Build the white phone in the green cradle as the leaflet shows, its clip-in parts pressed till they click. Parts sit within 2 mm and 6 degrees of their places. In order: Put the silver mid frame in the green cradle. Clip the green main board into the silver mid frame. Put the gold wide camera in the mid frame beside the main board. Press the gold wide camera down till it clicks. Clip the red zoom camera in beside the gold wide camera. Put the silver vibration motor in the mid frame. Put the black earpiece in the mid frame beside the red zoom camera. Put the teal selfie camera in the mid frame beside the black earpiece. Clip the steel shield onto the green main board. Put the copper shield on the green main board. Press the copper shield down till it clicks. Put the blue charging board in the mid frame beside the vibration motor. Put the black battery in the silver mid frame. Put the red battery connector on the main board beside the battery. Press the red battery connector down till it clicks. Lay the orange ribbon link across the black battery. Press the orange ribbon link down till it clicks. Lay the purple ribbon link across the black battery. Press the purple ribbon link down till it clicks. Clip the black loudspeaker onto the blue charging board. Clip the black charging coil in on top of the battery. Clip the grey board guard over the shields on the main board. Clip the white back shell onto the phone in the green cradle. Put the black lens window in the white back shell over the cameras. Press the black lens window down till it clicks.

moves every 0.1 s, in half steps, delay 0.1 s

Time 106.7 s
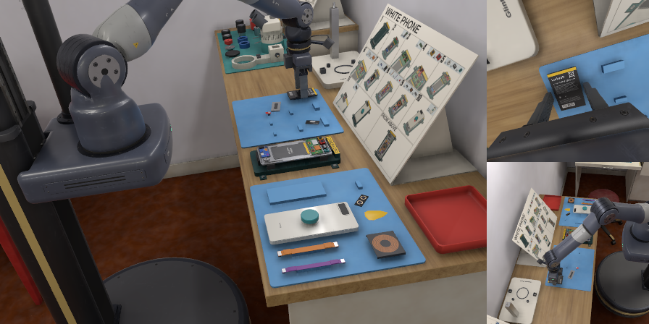C533 R529652562500600500512500401061e478540520

R499500498
R499498498500500500490
hold
hold
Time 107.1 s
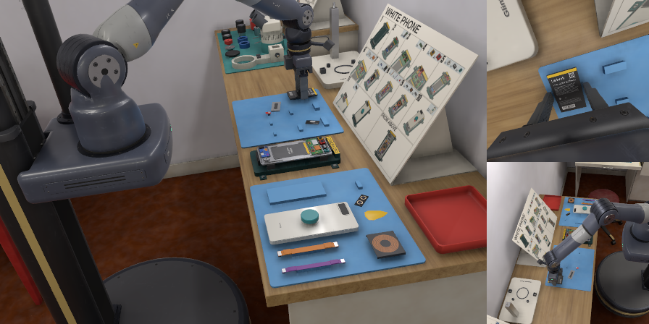C533 R529653562500600500512500401061e478540520

hold
hold
R499498498502500499496
hold
hold
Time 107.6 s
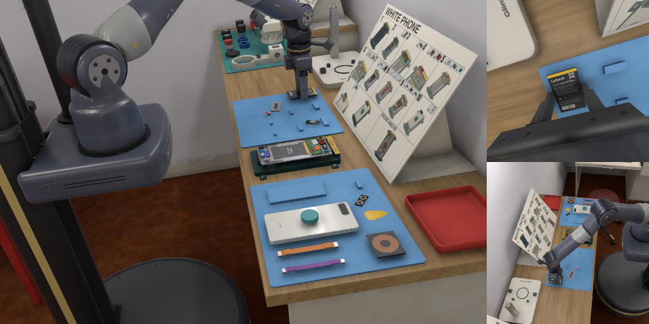C533 R529653562500600500512500401053e478540520

R498488497
R498476497
R498460489
R496452476
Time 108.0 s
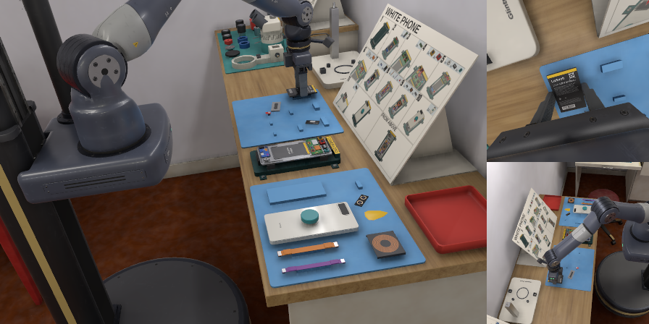C533 R529650562500600500512500401053e478539519

R489454445
R481466413
R479480388
R478492379498502501500
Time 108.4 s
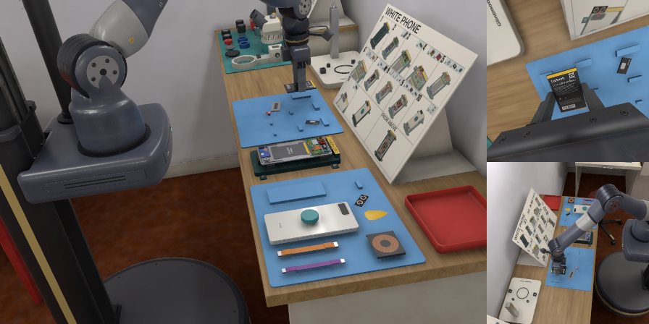C533 R527642551500600501512501401053e475527512

R474498374
R476498378
R475498376
R475498376
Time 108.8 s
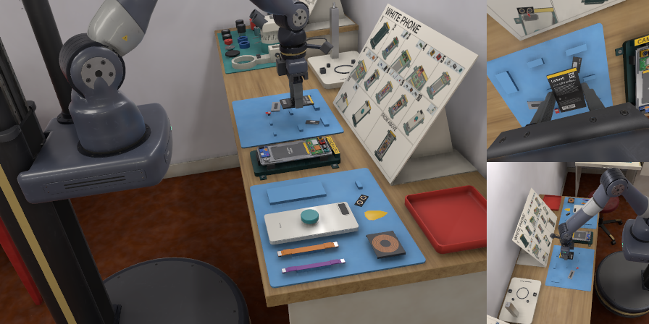C533 R522641522500600501511501401053e474517499

R476498373499500498500
R476498378
R478500384
R479504393
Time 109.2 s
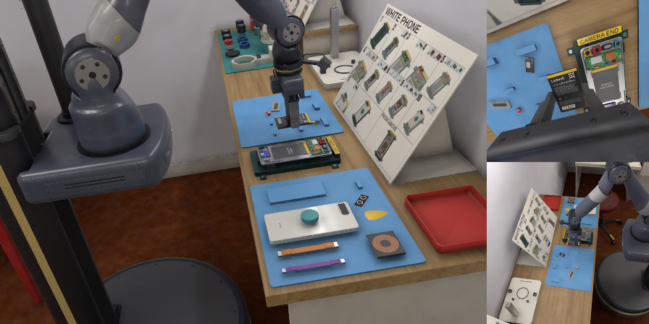C533 R516641495500600501511501401053e472511484

R483510412
R486514434497500499500
R493518461
R498518482
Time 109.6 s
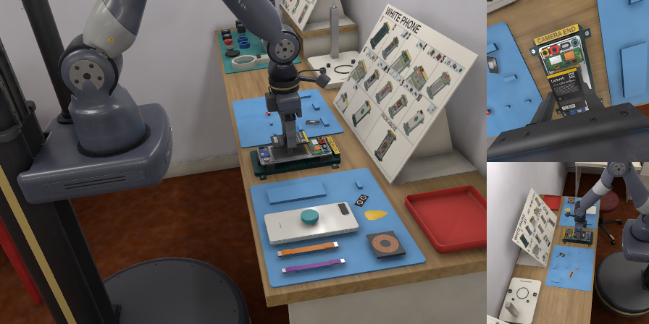C533 R513643479500600500511500401053e473509474

R498512494
R499506498
hold
hold
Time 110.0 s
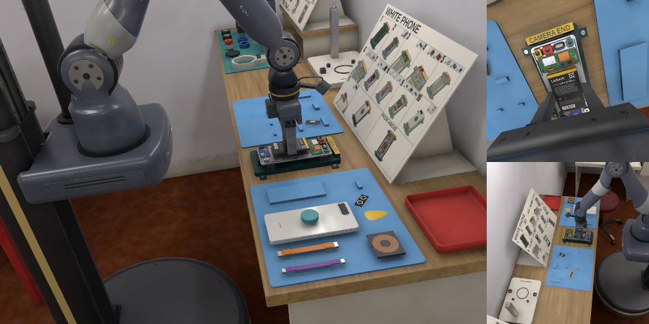C533 R513646477500600500511500401053e475511473

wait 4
R500504500
R498508501500498500500
R497508499
R499506498
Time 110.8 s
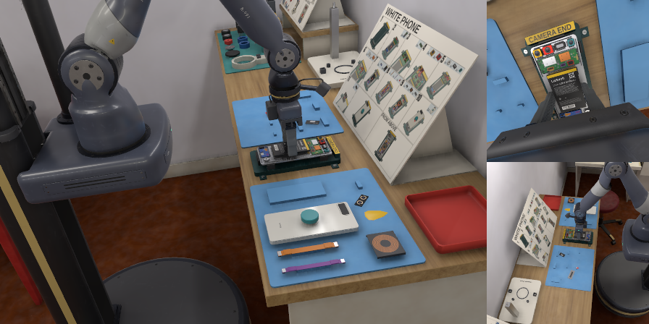C533 R513647477500600500512500401053e476512473

R499506498
R500504500
hold
hold
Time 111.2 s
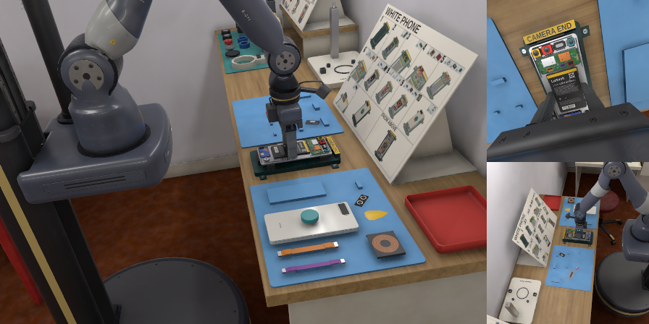C533 R513649477500600500512500401053e477513473

R499502498500500500510
R499502498500500500505
hold
hold
R498492501
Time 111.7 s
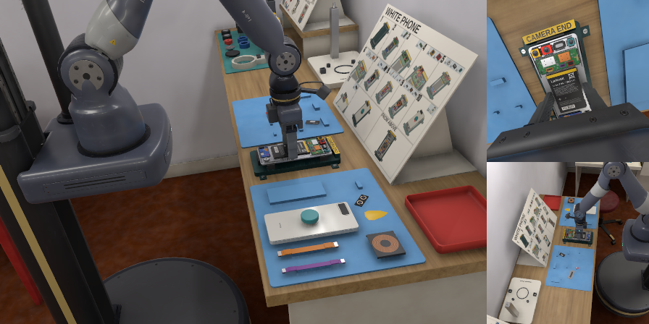C533 R513649477500600500512500401058e477513473

R498482501
R497474507
R493466522
R488470550500500500475
